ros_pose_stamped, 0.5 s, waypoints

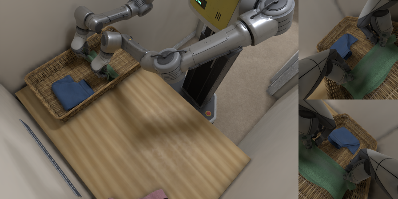R 573 -371 75, -21 -5 -98, 95 23 -21, 0, tips 17 40 135, 24 55 136, 6 55 137, -12 52 131. L 553 -223 74, -21 2 -98, -97 8 21, 1, tips 17 -39 135, 21 -55 135, 9 -56 138, -11 -51 132. Base. Camera 809 440 1089, -31 -34 -89, -80 60 6
right_pose: {position: {x: 0.5725, y: -0.3709, z: 0.0747}, orientation: {x: -0.615, y: -0.781, z: 0.083, w: 0.066}}
right_gripper: {position: 0.0000}
right_thumb: {thumb_x: 0.0167, thumb_y: 0.0398, thumb_z: 0.1354}
right_index: {index_x: 0.0237, index_y: 0.0554, index_z: 0.1360}
right_middle: {middle_x: 0.0057, middle_y: 0.0548, middle_z: 0.1374}
right_ring: {ring_x: -0.0116, ring_y: 0.0515, ring_z: 0.1312}
left_pose: {position: {x: 0.5532, y: -0.2232, z: 0.0744}, orientation: {x: 0.675, y: -0.730, z: -0.079, w: 0.071}}
left_gripper: {position: 0.0006}
left_thumb: {thumb_x: 0.0165, thumb_y: -0.0388, thumb_z: 0.1353}
left_index: {index_x: 0.0211, index_y: -0.0555, index_z: 0.1354}
left_middle: {middle_x: 0.0089, middle_y: -0.0557, middle_z: 0.1376}
left_ring: {ring_x: -0.0114, ring_y: -0.0513, ring_z: 0.1317}
base: {forward: 0.0000, left: 0.0000, turn_left: 0.000}

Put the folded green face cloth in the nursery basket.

right_pose: {position: {x: 0.5858, y: -0.3687, z: 0.0514}, orientation: {x: -0.615, y: -0.781, z: 0.083, w: 0.065}}
right_thumb: {thumb_x: 0.0206, thumb_y: 0.0706, thumb_z: 0.1232}
right_index: {index_x: 0.0210, index_y: 0.0385, index_z: 0.1287}
right_middle: {middle_x: 0.0061, middle_y: 0.0430, middle_z: 0.1303}
left_pose: {position: {x: 0.5666, y: -0.2217, z: 0.0516}, orientation: {x: 0.675, y: -0.730, z: -0.078, w: 0.070}}
left_gripper: {position: 0.0000}
left_thumb: {thumb_x: 0.0200, thumb_y: -0.0696, thumb_z: 0.1227}
left_index: {index_x: 0.0213, index_y: -0.0411, index_z: 0.1289}
left_middle: {middle_x: 0.0059, middle_y: -0.0428, middle_z: 0.1310}
left_ring: {ring_x: -0.0114, ring_y: -0.0512, ring_z: 0.1316}
base: {forward: 0.0001, left: 0.0001, turn_left: -0.001}
